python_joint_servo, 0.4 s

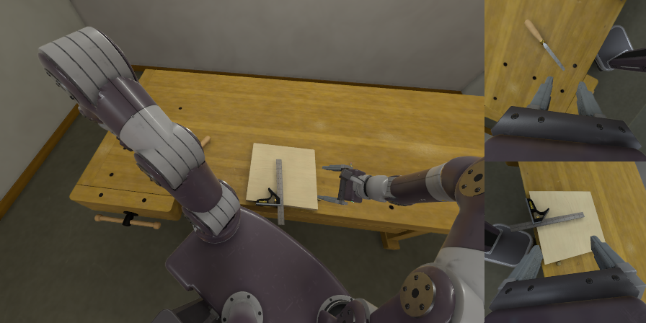R joints -8 24 28 108 78 40 -6, 402 5 203, 5 64 -76, 83 40 39, 94. L joints 91 26 6 109 19 46 32, 105 549 252, 24 -10 -97, -67 -73 -9, 47. Torso joints 857. Camera -7 46 836, 40 32 -86, 63 -77 0
right.servo_j([-0.143, 0.413, 0.492, 1.891, 1.369, 0.702, -0.110])
right.gripper.move(0.094)
left.servo_j([1.594, 0.459, 0.099, 1.907, 0.329, 0.809, 0.551])
left.gripper.move(0.047)
torso.move(0.857)

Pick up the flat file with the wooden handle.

left.servo_j([1.627, 0.586, 0.171, 1.862, 0.675, 0.796, 0.431])
